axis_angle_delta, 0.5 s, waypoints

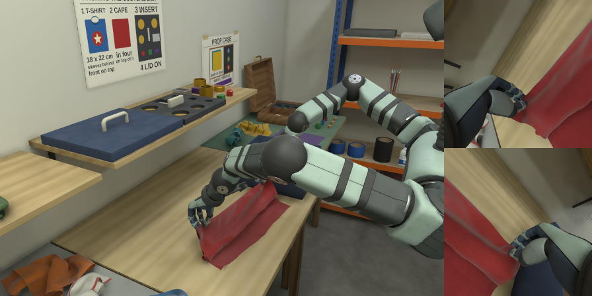R 569 -179 93, -5 2 -100, 98 -17 -5, 0, tips 13 35 103, 18 47 105, 4 47 104, -11 43 102. L 619 144 92, -5 1 -100, -98 17 5, 0, tips 13 -36 103, 19 -46 105, 4 -49 105, -11 -44 103. Base. Camera 161 860 693, 45 -81 -39, -88 -48 0

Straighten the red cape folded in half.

right position: -2.0 0.3 4.7; rotation: -0.07 -0.32 0.94 2.8; thumb: 0.1 1.0 -0.4; index: -0.1 -0.8 -0.3; middle: 0.0 -0.3 -0.1; ring: 0.0 0.1 0.0
left position: -3.3 0.4 4.8; rotation: -0.09 -0.19 0.98 2.9; thumb: 0.1 -1.1 -0.5; index: -0.2 0.9 -0.4; middle: 0.0 0.4 -0.2; ring: 0.0 0.1 0.0
base: 0.0 0.0 0.0
